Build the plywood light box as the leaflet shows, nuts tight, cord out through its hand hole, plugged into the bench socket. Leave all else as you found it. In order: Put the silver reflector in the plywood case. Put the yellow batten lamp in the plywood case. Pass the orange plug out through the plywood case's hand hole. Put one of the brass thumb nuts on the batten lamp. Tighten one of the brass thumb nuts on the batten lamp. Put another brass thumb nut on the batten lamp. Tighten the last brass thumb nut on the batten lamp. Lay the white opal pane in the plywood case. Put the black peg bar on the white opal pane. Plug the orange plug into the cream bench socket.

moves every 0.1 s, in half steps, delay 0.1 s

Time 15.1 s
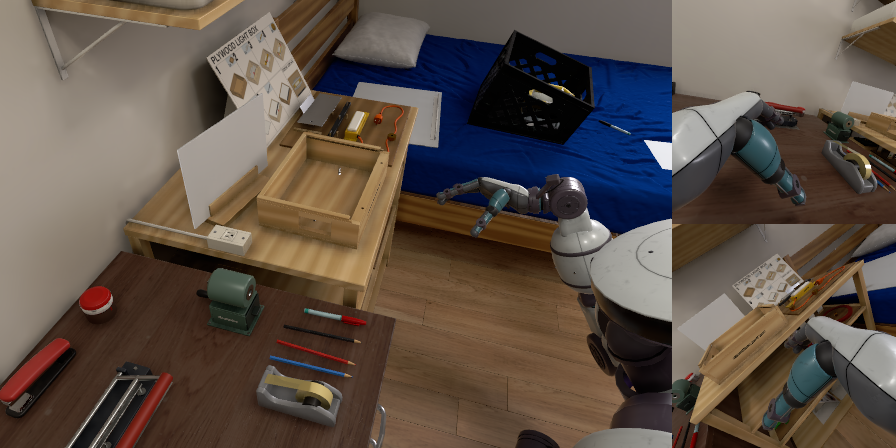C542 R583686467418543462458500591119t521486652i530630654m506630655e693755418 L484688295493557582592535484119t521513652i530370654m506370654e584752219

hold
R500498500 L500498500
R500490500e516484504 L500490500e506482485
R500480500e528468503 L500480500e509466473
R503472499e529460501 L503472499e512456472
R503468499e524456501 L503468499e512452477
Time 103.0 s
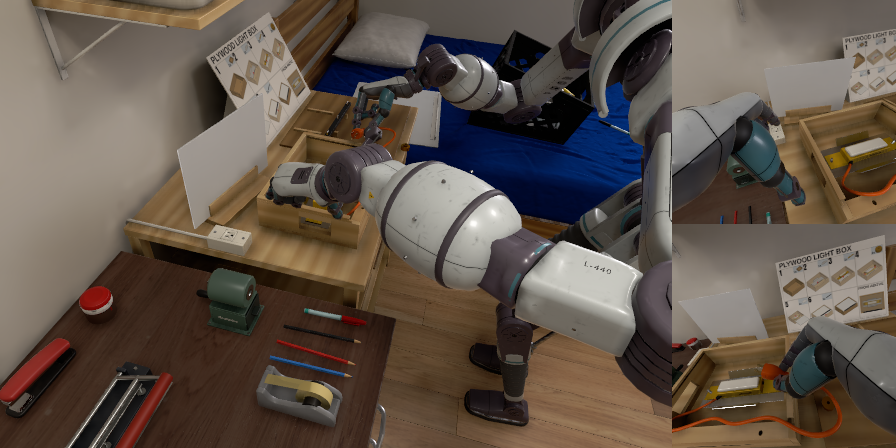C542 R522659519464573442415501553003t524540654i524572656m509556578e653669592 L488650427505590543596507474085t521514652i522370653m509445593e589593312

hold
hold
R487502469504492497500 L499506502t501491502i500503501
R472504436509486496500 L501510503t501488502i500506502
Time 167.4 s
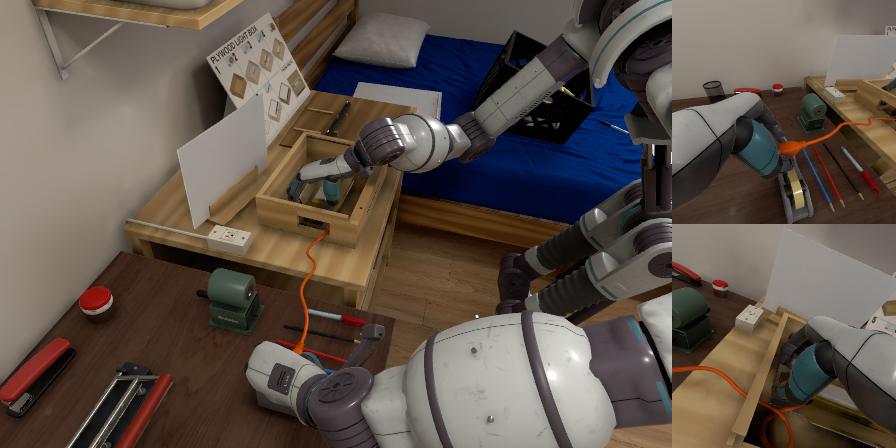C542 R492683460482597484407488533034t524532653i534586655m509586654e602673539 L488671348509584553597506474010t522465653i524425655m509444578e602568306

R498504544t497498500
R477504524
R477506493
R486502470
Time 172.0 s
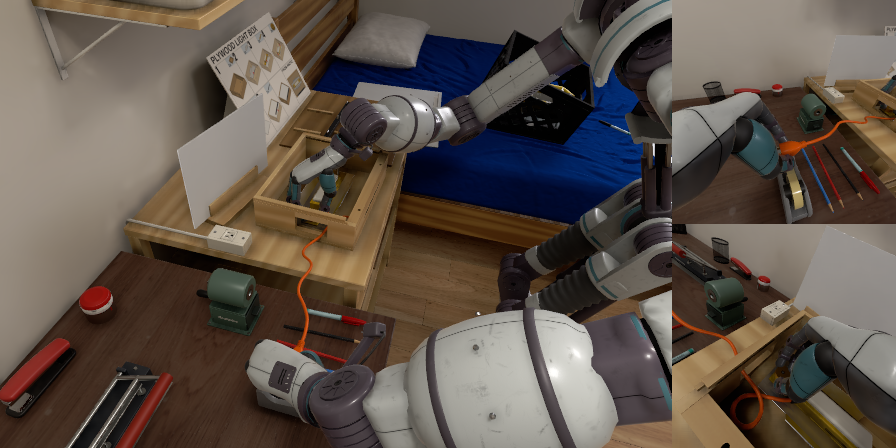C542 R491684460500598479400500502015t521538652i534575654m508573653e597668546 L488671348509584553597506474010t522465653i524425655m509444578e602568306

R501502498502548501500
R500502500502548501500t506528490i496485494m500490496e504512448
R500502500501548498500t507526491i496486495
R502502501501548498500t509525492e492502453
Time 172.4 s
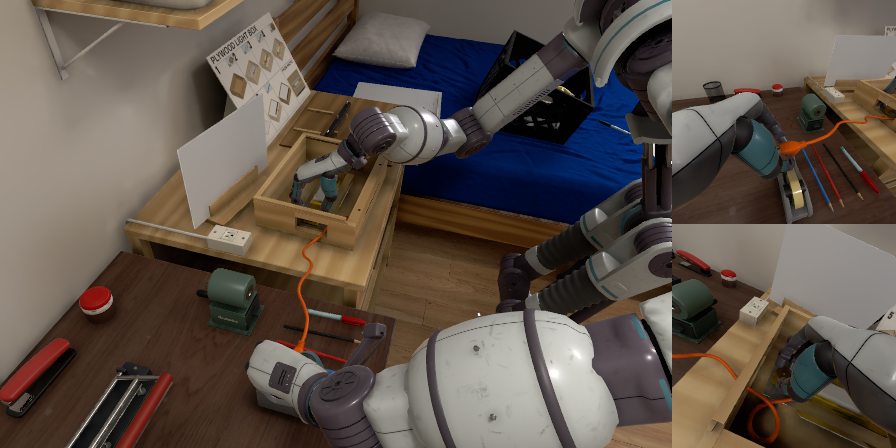C542 R491684460493598480407500536015t517539652i534574654m508574653e599671535 L488671348509584553597506474010t522465653i524425655m509444578e603568306

R502502501502548501500t509524492i497487495m500490496e477488475
R503502499502548501500e463474490
R502502501501548498500t511523493e455466491
R502504501501548498500e454464485
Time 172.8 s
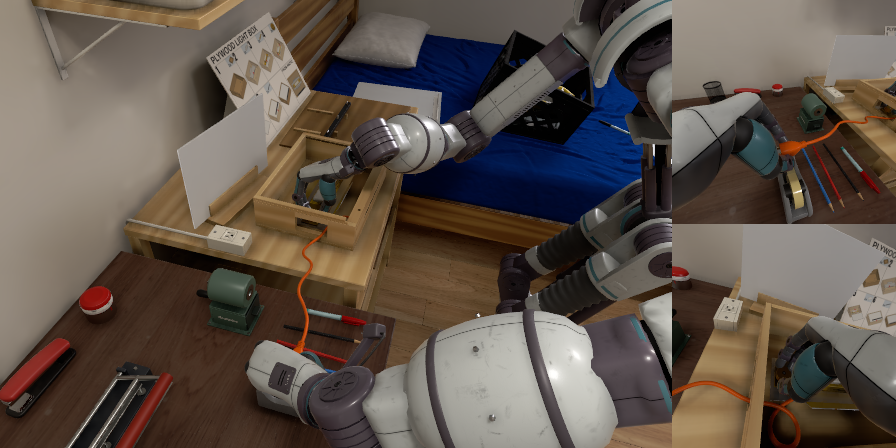C542 R491684459486598484424500565015t515539652i534574654m509576654e592666531 L488671348509584553597506474010t522465653i524425655m509444578e603568306

R502504501501546498500t513522493e457466483
R501502498501530498500
hold
R502502501500506500500t517522493
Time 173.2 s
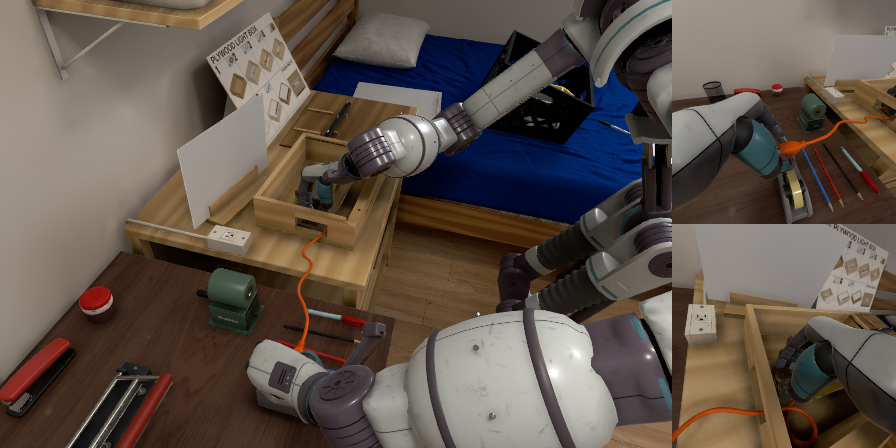C542 R491684460483598489442500582015t513539652i534574654m511576654e586662529 L488671348509584553597506474010t522465653i524425655m509444578e602568306

hold
Rt518523493
hold
Rt519523493m497488495
Rt513515496i498492497m498492497
Rt503504499i500498499m499498499
Rt499500500i500501500m501500500
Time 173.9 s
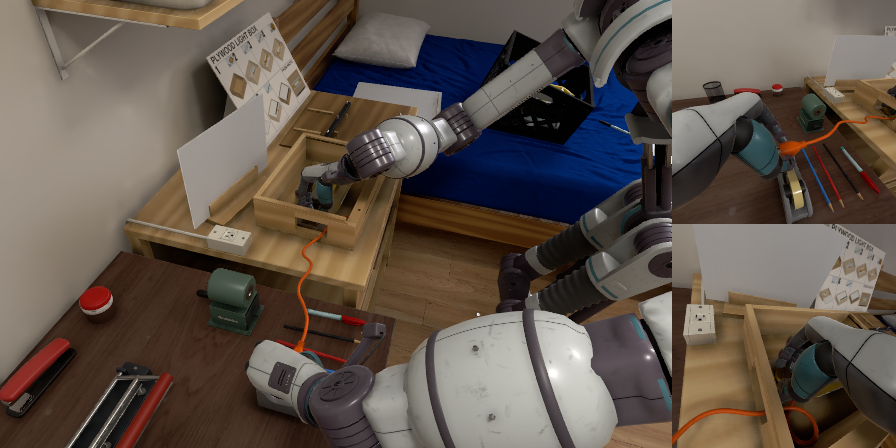C542 R491684460483598489442499582017t514538652i534575654m511577654e586662529 L488671348509584553597506474010t522465653i524425655m509444578e603568306

Rt500499500m500501500
Ri500501500m500501500
Rt501499500i500501500m499502500
Rt501497500i500504500m499504500
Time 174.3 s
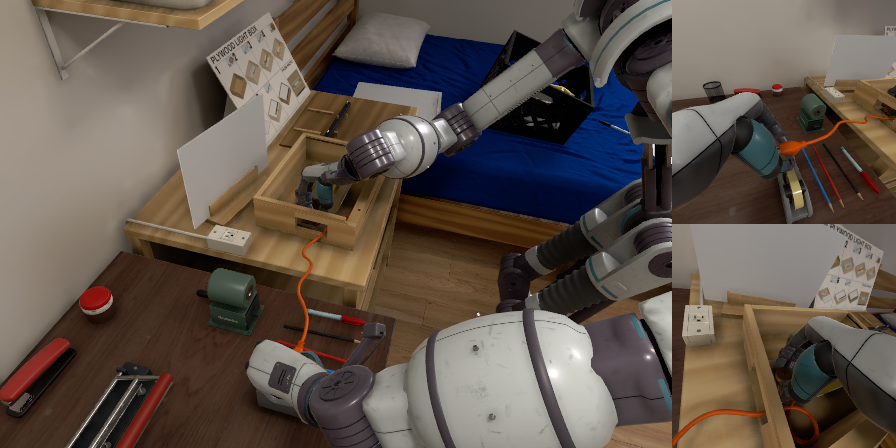C542 R491684460483598489444499583020t513537652i534576654m511578654e586662529 L488671348509584553597506474010t522465653i524425655m509444578e603568306

Rt504495501i500506500m499507500
Rt506496501m499507500
Rt506498501m498507500
R500502504498492499500m498506501e492492525
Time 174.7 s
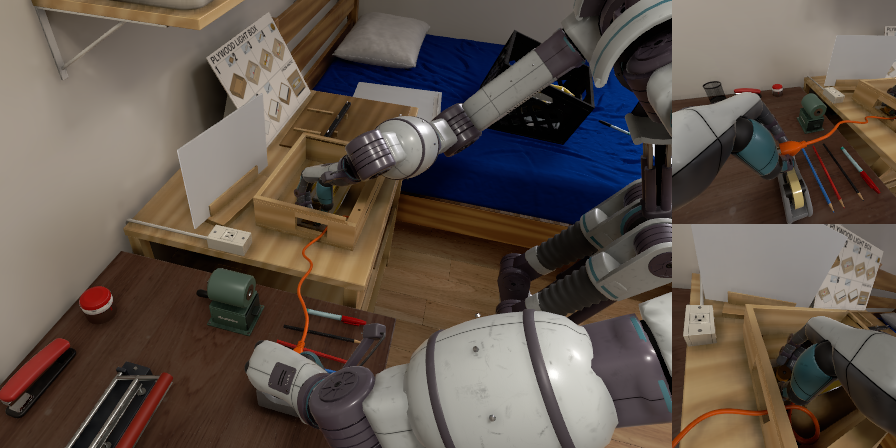C542 R491684459483598489444499583029t519532653i534582654m511581653e586662528 L488671348509584553597506474010t522465653i524425655m509444578e603568306

R499502506498468499500t502501500m498506501e481476571
R498502508498444499500m497504501e488474597
R498500508498430499500t501501500m498503502e500478601
R498500504498428499500e506480593
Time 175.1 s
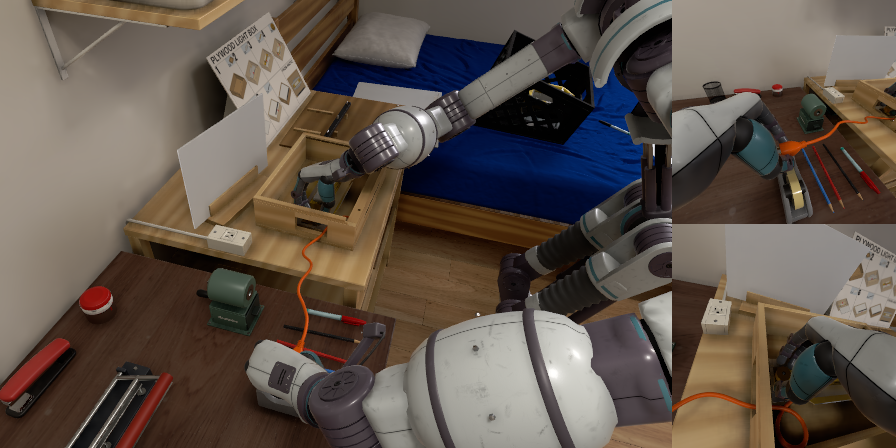C542 R491684460488598485419499558030t521533653i534582654m508585654e584657545 L488671348509584553596506474010t522465653i524425655m509444578e602568306

R499502502498438499500
R498502499496452500500t501501500i499499500m501501501
R498500499496474500500t500505501i499495501m502495500
Rt500504500i500492500m502491499
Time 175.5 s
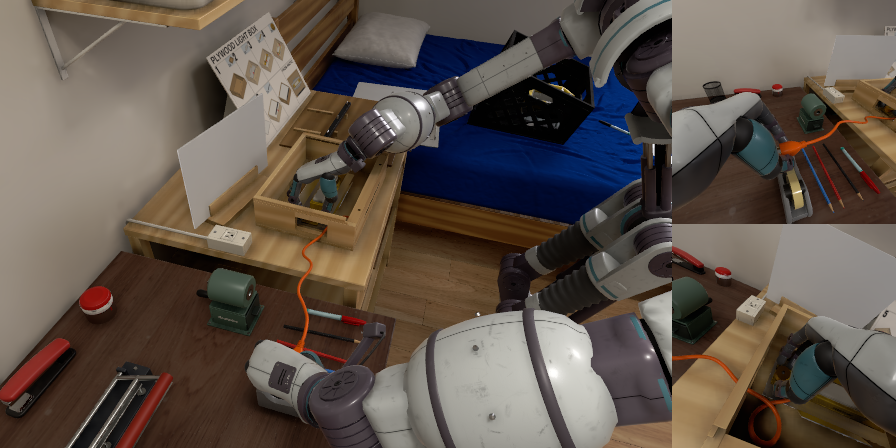C542 R491685460494598481404500528028t521534653i533581655m508585655e585654556 L488671348509584553597506474010t522465653i524425655m509444578e602568306

Rt500499500i500495500m501489499
Ri500495500m500499500
Rt501511498i499496499m499495498
Rt502525493i498491497m499490495
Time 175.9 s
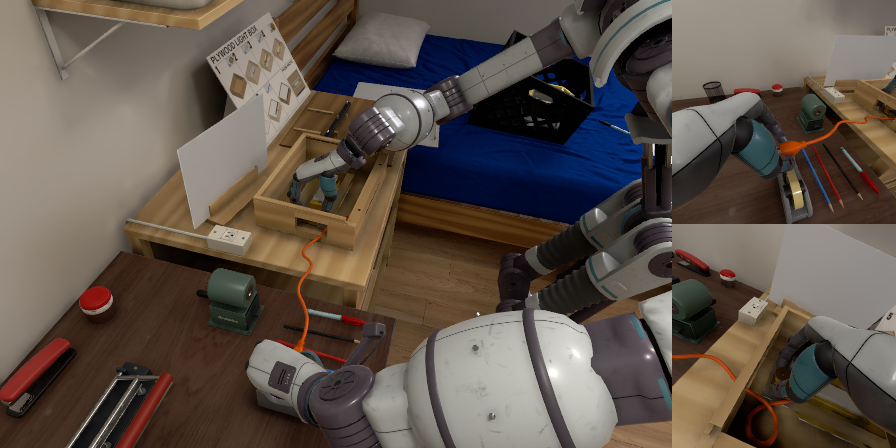C542 R491684460494598480404500528023t521534653i534575655m509581655e585654557 L488671348509584553597506474010t522465653i524425655m509444578e602568306

Rt504536488i498486494m499484493
R503502499500504500500i498486494m499483492
R503502499500522500500i498485495m499481492e498506479
R503502499499540497500i497486495
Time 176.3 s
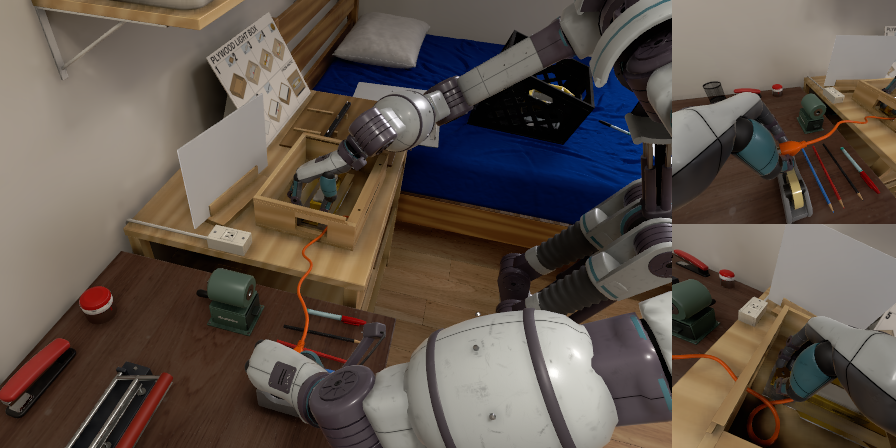C542 R491684460492598481406499534020t520538653i534574654m510583655e585655555 L488671348509584553597506474010t522465653i524425655m509444578e603568306

R503502499499548497500
R503502499501548498500m498478490
R504502502501548498500e494510441
R504502502501550498500t512530489i498488495
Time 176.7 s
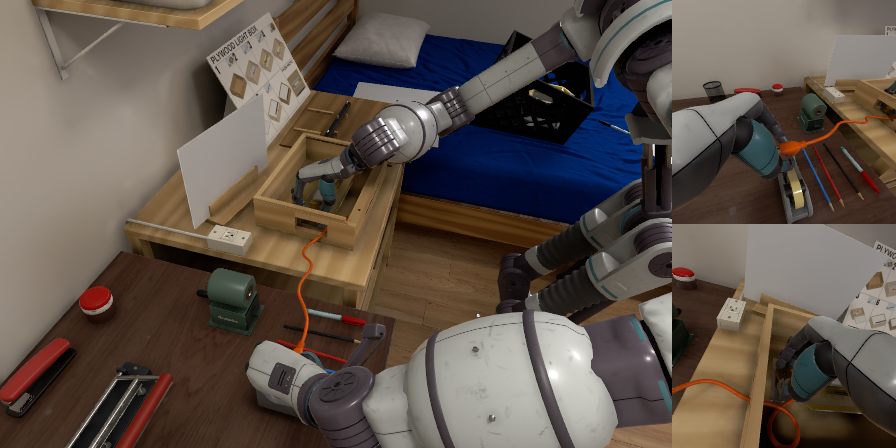C542 R491684459486598484422499562019t513539652i533573654m512586657e584658543 L488671348509584553597506474010t522465653i524425655m509444578e603568306

R505502503501552498500t515529490m495475489e484496443
R504502505502546496500e475482460
R504502505502528496500t518529490i498490496m494475489
R505502507500514496500t520530490m494474489
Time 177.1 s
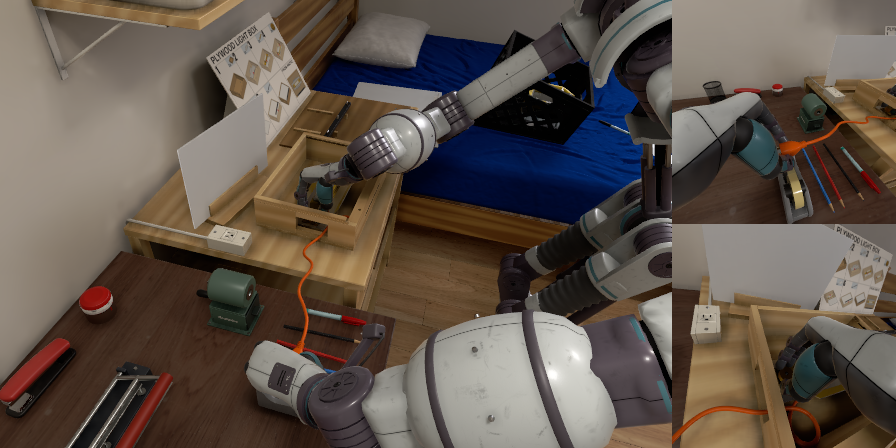C542 R491684459482598488441499581020t510540651i533571653m513589658e581656536 L488671348509584553597506474010t522465653i524425655m509444578e603568306

hold
Rt522530490i498492497
hold
Rt524530489m494472488
hold
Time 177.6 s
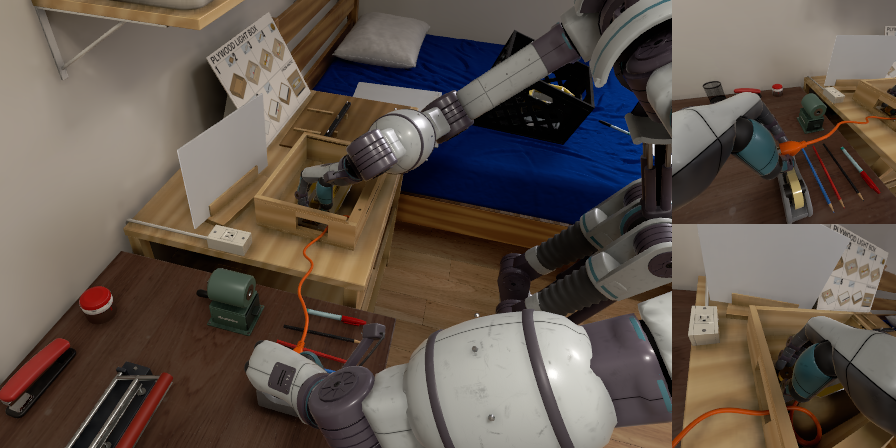C542 R491684459482598488441499581020t513540652i533571653m513590658e581656535 L488671348509584553597506474010t522465653i524425655m509444578e602568306

Rt503530488i499491496m496473490
Rt493518492i499492497
Rt494515494m500489496
Rt497512495i499491497
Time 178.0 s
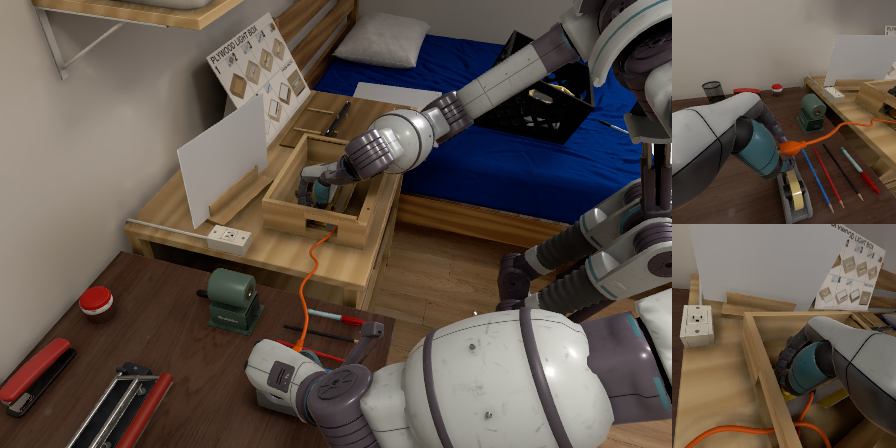C542 R491685461483598488443500582000t527556648i533570653m508573653e581656535 L488671349509584553596505474010t522465653i524425655m509444578e602568306

Rt497508496i499492497m500493496
Rt497504498i499494498m500495497
Rt495485506i501503502m500500502
Rt495485505m500500502
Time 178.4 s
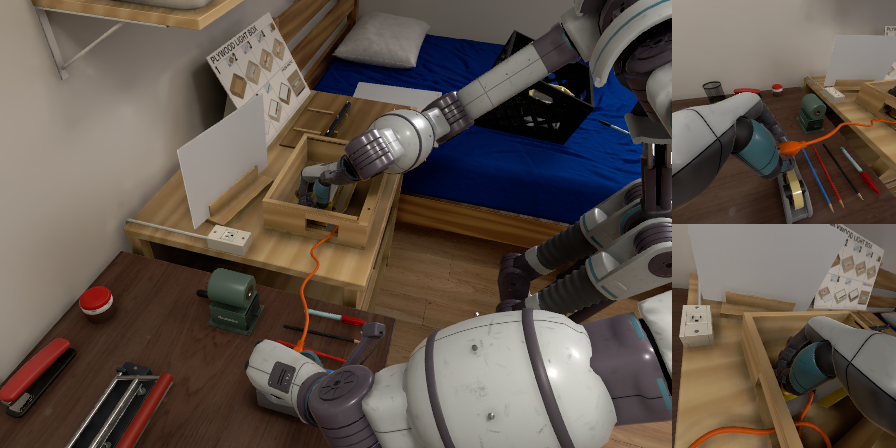C542 R491685460483598489444500583000t526557648i533571653m509573653e581656535 L488671348509584553597506474010t522465653i524425655m509444578e602568306

Ri501502501m500501502
R505490496t494485504e487486507
R505468496t493485504e470466518
R503466499t492487503e474470516
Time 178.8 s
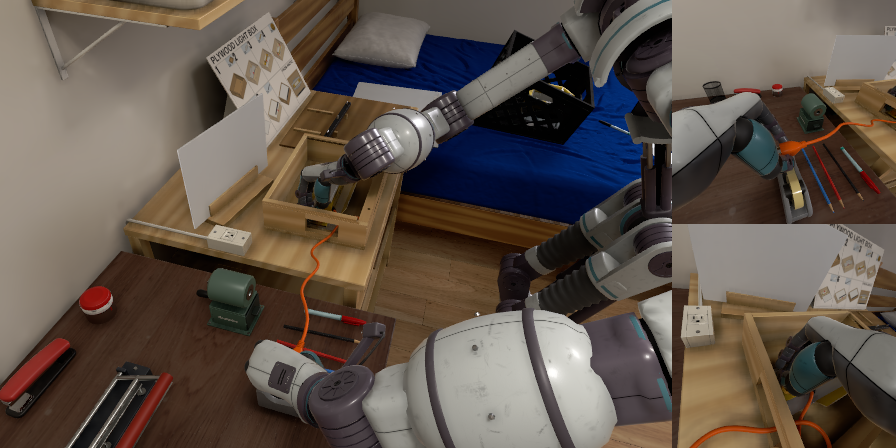C542 R491683460483598489444500583007t526546652i534573655m509574655e578653536 L488671348509584553597506474010t522465653i524425655m509444578e603568306

Rt494493501
Rt500502500
Rt502505499
hold
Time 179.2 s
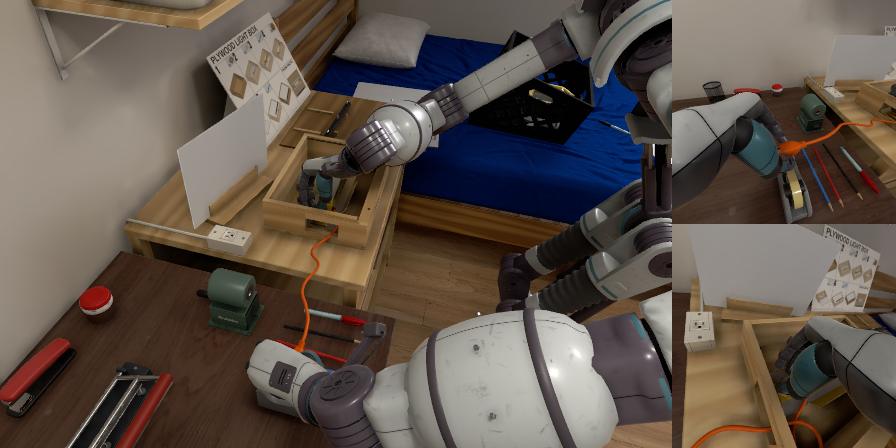C542 R491680460483598488444500583015t519538654i534573655m509574655e577651537 L488671348509584553597506474010t522465653i524425655m509444578e603568306

hold
hold
hold
R502466505500484500500t501497500i500503500m500503500
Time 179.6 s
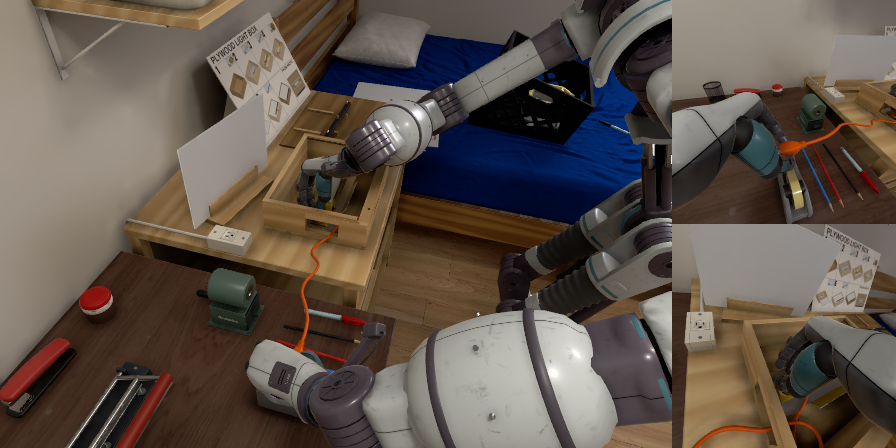C542 R491680460483598488444500583011t521542653i534573655m509574655e577651537 L488671348509584553597506474010t522465653i524425655m509444578e603568306

R503430511500470500500t501494500i500507500m500506500
R503414517500464500500t500491500i500510500m500509500e482462561
R508422520500462500500t500489500i500511500m500511500e485462564
R517444538504464500500e497470575
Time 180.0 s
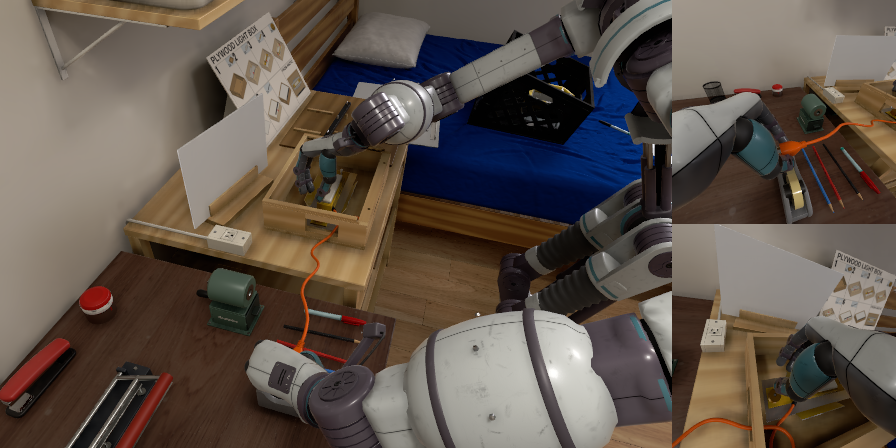C542 R492664463486598485425499566029t521533653i534583654m509583655e574645548 L488671348509584553596506474010t522465653i524425655m509444578e603568306

R526468554510464498500
R535486567511464497500 L500500500
R539494576512466495500
R542500580513466496500e537478602
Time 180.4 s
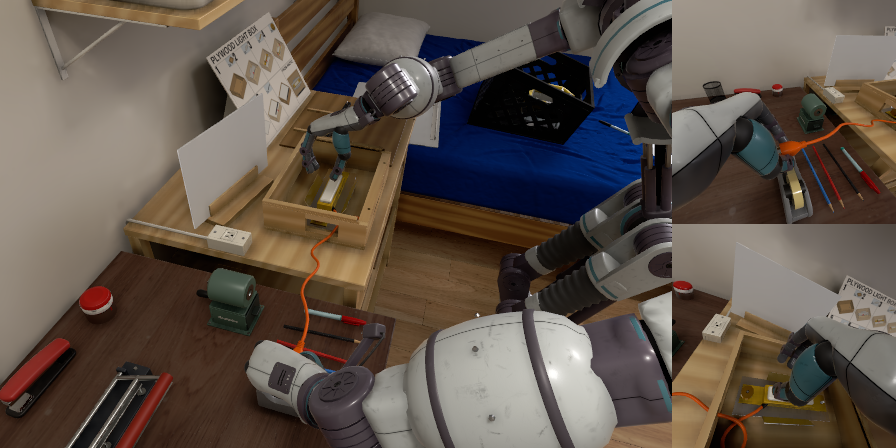C542 R500660476491599490411496545038t521529653i534587655m509587655e579641567 L488671348509584553597506474010t522465653i524425655m509444578e602568306

R544500581513466496500e541472604
R545500579513466496500e547472601
R543500578513466496500e552472596
R543500578513466496500e555468595
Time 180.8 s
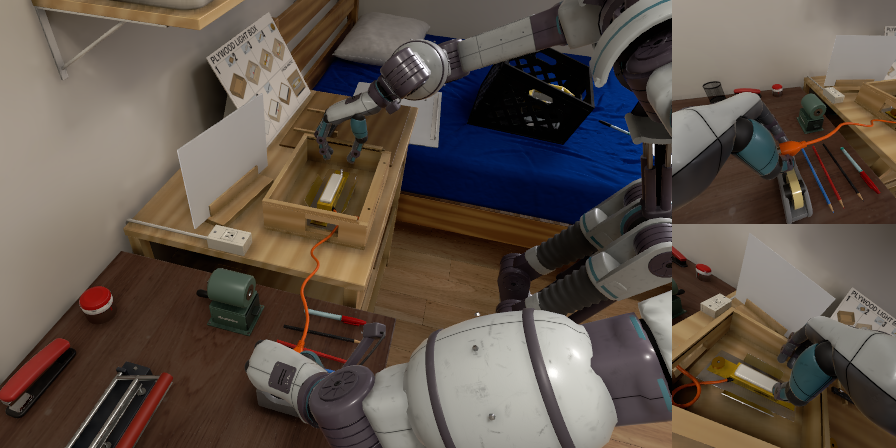C542 R509659493494600499402495520038t521529653i534587655m509588655e588635589 L488671348509584553597506474010t522465653i524425655m509444578e602568306

R543500578513466496500e558464593
R542500580513466496500e564462589
R542500580513466496500e568458587
R545502579513466496500e573458582
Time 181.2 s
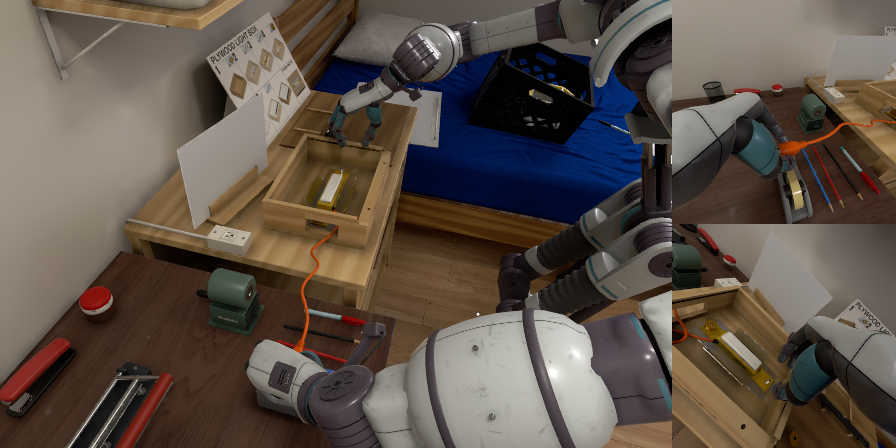C542 R519659510496600509400496494038t521529653i534587655m509588655e601627607 L488671348509584553597506474010t522465653i524425655m509444578e602568306

R544504576513466497500e575458577
R539512574511468497500e575460568
R534526569511474497500e573468555
R526544563506484496500
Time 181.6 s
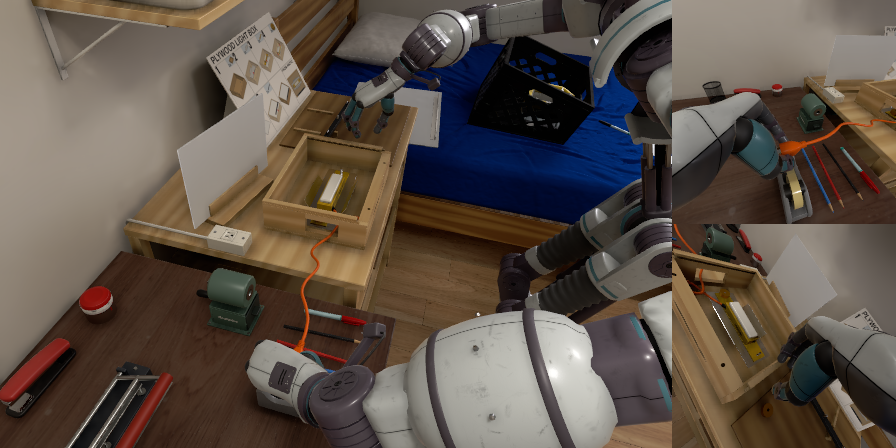C542 R528662526494598517404499471038t521529653i534587655m509588655e617619622 L488671348509584553596506474010t522465653i524425655m509444578e602568306

R521560556
R516574551
R512572547
R509546527
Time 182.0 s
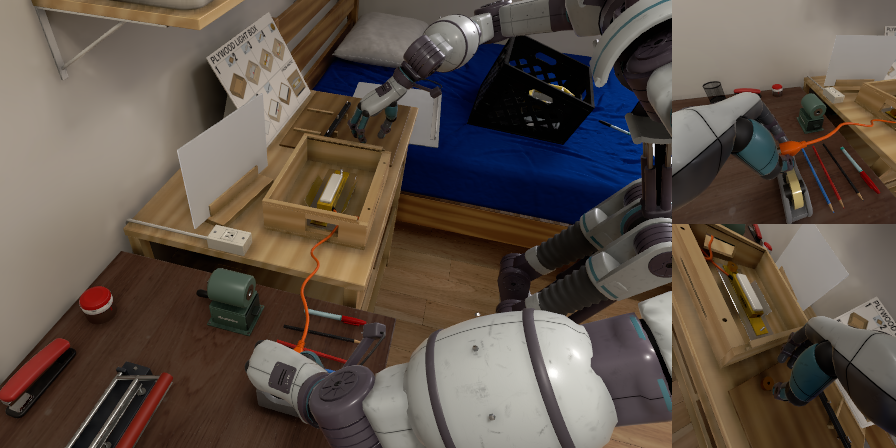C542 R532676537495598517405501468038t521529653i534587655m509588655e630620626 L488671348509584553597506474010t522465653i524425655m509444578e602568306

R503516511
hold
hold
hold
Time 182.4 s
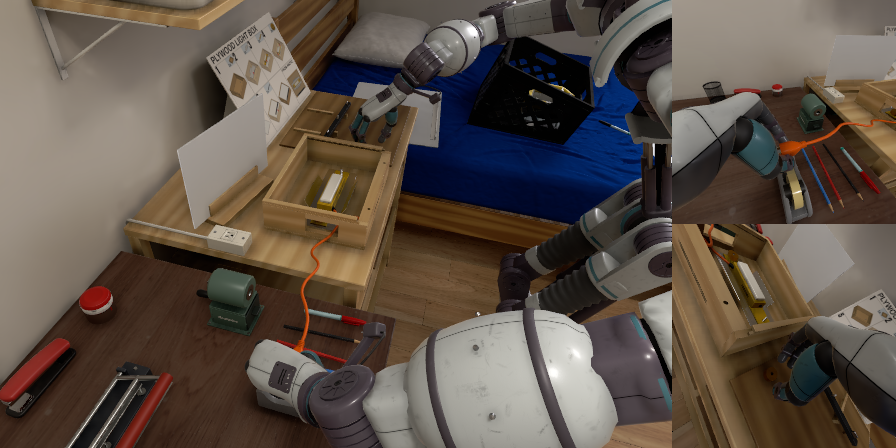C542 R532678538495598517405501468038t521529653i534587655m509588655e632620627 L488671348509584553597506474010t522465653i524425655m509444578e602568306

hold
hold
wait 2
R498514495499514502500
R498528490499528502500e485532481
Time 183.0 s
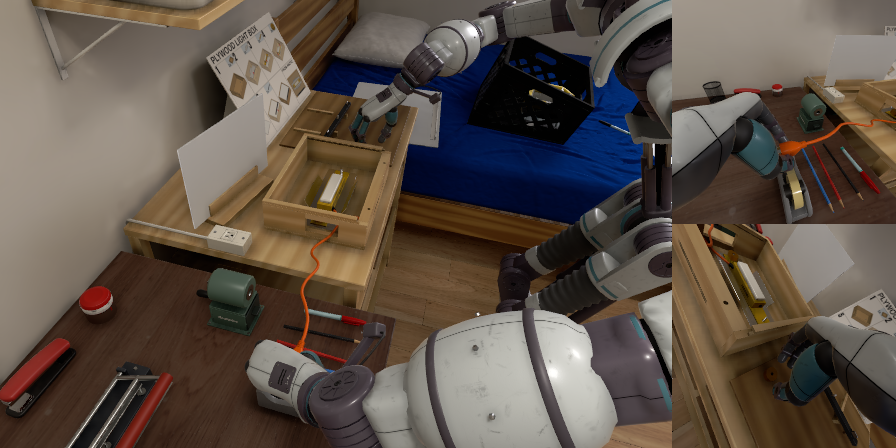C542 R532679538495598517404500472038t521529653i534587655m509588655e632622626 L488671348509584553596506474010t522465653i524425655m509444578e602568306

R498536490500528500500
R497530492500522500500
R498526495500514500500
R501522498
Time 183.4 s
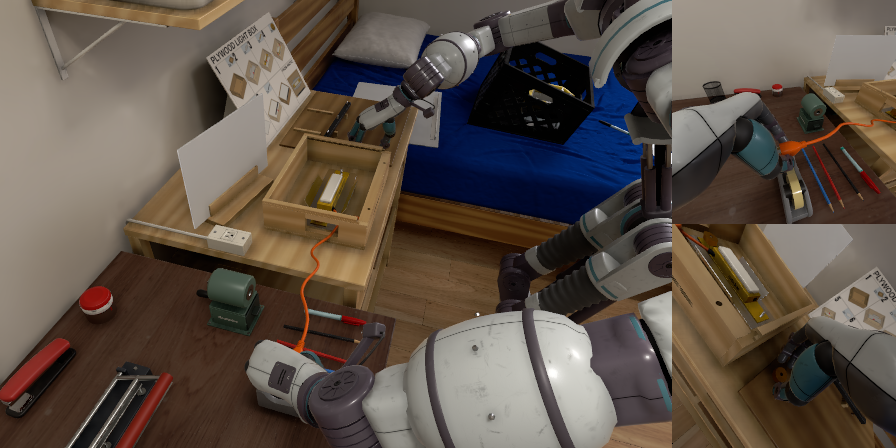C542 R532686536498599517401500489038t521529653i534587655m509588655e629628622 L488671348509584553597506474010t522465653i524425655m509444578e603568306

hold
hold
R502510501t500505500i500498501m500496500
Rt500509500i500494501m500492500
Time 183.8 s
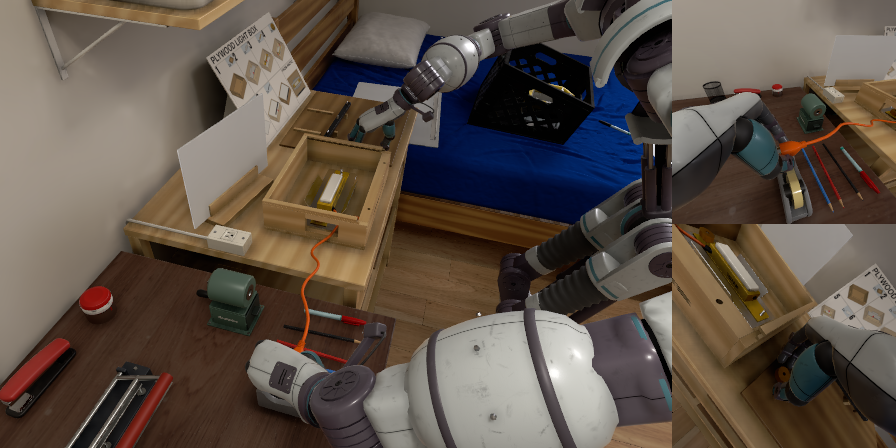C542 R531686536497599517401499489037t521529653i533586654m509587655e630629622 L488671348509584553597506474010t522465653i524425655m509444578e602568306

Rt500512500i500491501m500489500
Rt500510500i500488500m500493500
Rt500504500i500491499m500494500
Rt500500499i500494498m500498499
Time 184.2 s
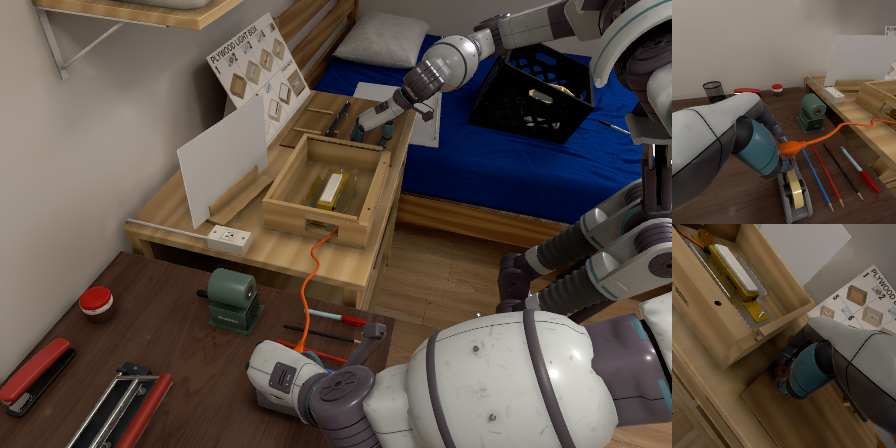C542 R531686536496599516401498489020t521539654i534581656m509578655e630629622 L488671348509584553597506474010t522465653i524425655m509444578e602568306

Rt500506498i499494498m500496498
Rt501513496i499492498m500494497
Rt502518495i499490497m500493497
Rt501516495i499489497
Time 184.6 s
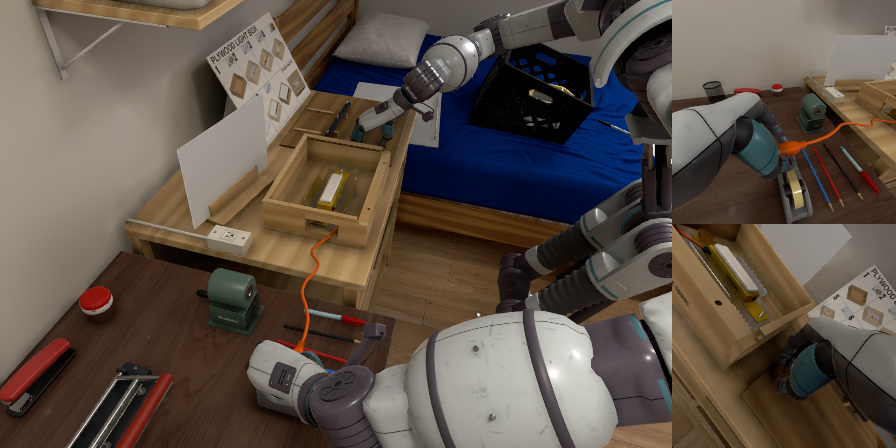C542 R531686536497599516401498489018t522540653i534580655m509577654e630629622 L488671348509584553597506474010t522465653i524425655m509444578e602568306

R503490499m499492497
R502454492
R497420487e470470505
R496406487e466462505
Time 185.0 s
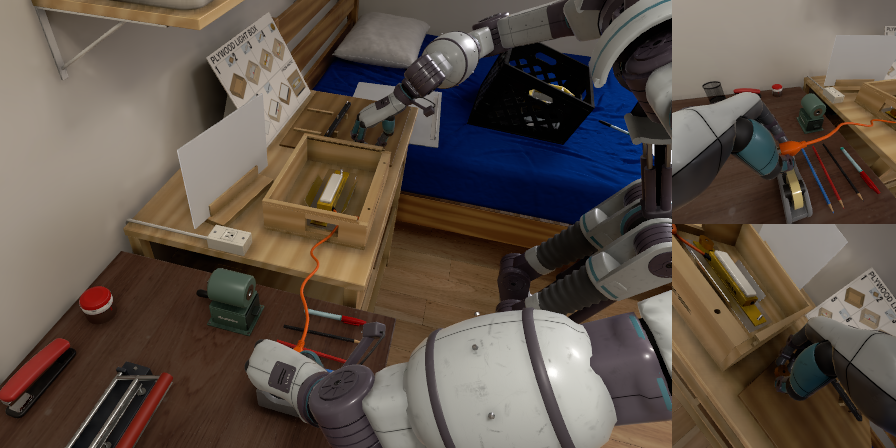C542 R531677535497599517401499489016t522541653i534579655m508576654e627626622 L488671348509584553596506474010t522465653i524425655m509444578e603568306

R492414480501498498500e461470498
R483428471501496498500e452480489
R466448456501492498500t501513496i499493498m500494497e438490477
R447468437500484500500t501510497i499494498m500495498e425500462
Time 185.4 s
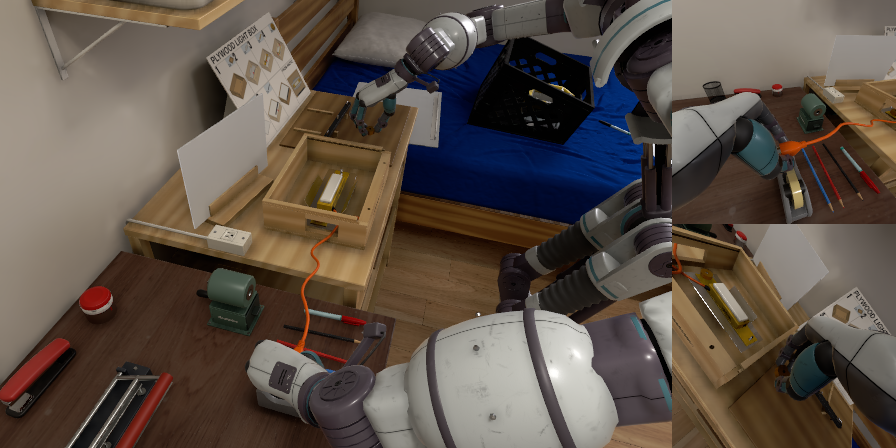C542 R527662529497598517401500486016t522540653i534579655m508576654e617621620 L488671348509584553596506474010t522465653i524425655m509444578e602568306

R436486422500480500500e420506450
R433494416500478500500e419508443
R438502423500480500500t501513497i498493499e433508447
R453520442500484500500t501514496i498492498m500494498e456512459
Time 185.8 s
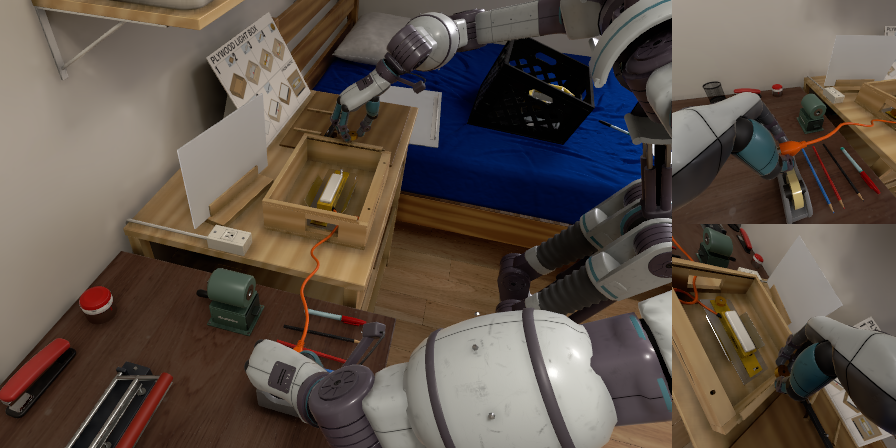C542 R513660512496598517404501471017t522540653i534579655m508576654e600623609 L488671348509584553597505474010t522465653i524425655m509444578e603568306

R470540467499490502500t501516495m500493497e483518476
R488560492i499491497
R499572506
R503578511
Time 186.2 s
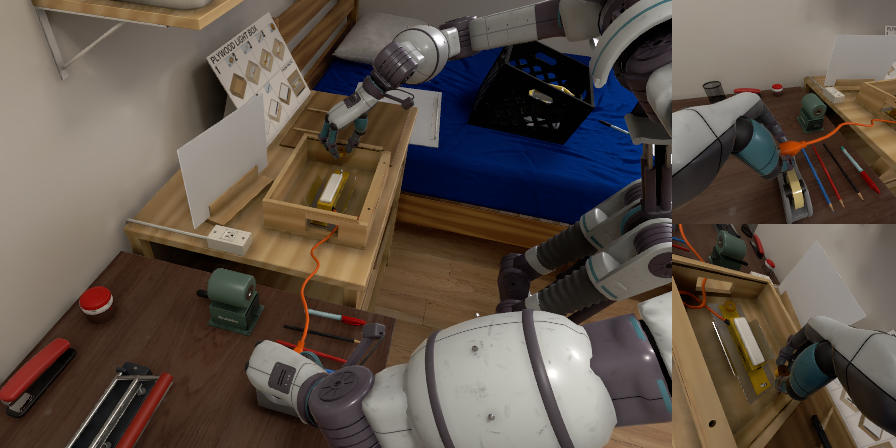C542 R509671508495598517406501467016t522541653i534578655m509576654e599628605 L488671348509584553597506474010t522465653i524425655m509444578e602568306

R503564508
R503532504t501513496i498492498
Rt501515495
Rt500510497i498494498m500495498
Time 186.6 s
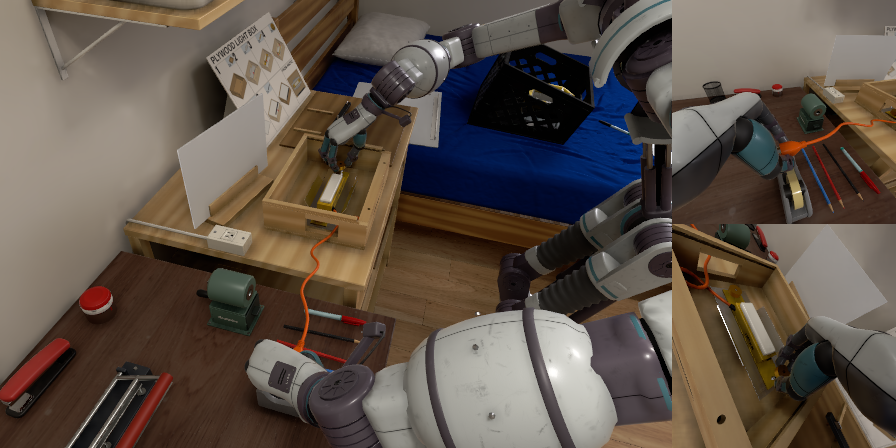C542 R510680509494598516406500467016t522540653i534578655m509576654e602632605 L488671348509584553597506474010t522465653i524425655m509444578e603568306

hold
hold
hold
R502500505
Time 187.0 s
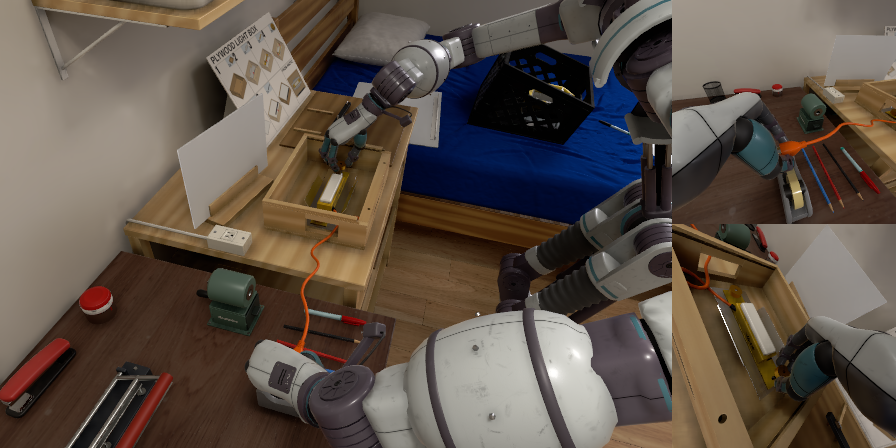C542 R510680509494598516406500467017t522540653i534579655m509576654e602632605 L488671348509584553597506474010t522465653i524425655m509444578e603568306

R503498508
R504498506
hold
hold
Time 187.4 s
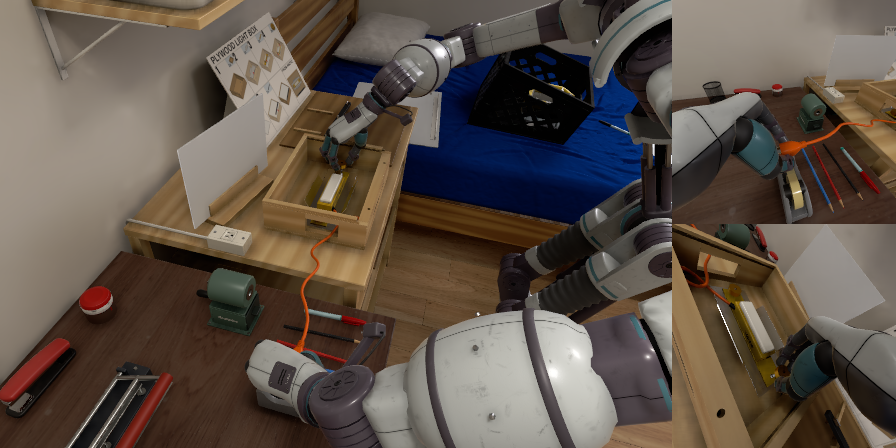C542 R510679510494598516406500467017t522540653i534579655m509576654e603631606 L488671348509584553597506474010t522465653i524425655m509444578e603568306

hold
R498502499
R498504499
R500508500
R500512500e502498501
